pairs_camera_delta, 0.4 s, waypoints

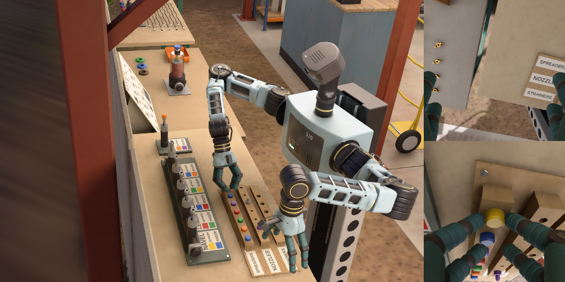R 63 169 1872, 17 98 11, 90 -20 38, 18, tips 18 -17 132, 19 17 131, -19 16 131, -19 -16 131. L 190 284 1340, -4 84 54, -45 -50 74, 112, tips 19 66 131, 19 -66 131, -19 -66 131, -19 66 131. Base. Camera 2076, 5 -84 -54

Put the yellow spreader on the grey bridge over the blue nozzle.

R: position x=+0 y=-6 z=-4 rotation rx=+0.0 ry=+0.0 rz=+0.0 grip=-17 thumb thumb_x=+0 thumb_y=+8 thumb_z=-4 index index_x=+0 index_y=-12 index_z=-4 middle middle_x=+0 middle_y=-11 middle_z=-4 ring ring_x=+0 ring_y=+11 ring_z=-4 | L: position x=+0 y=+0 z=+0 | base forward=+0 left=+0 turn_left=+0.0
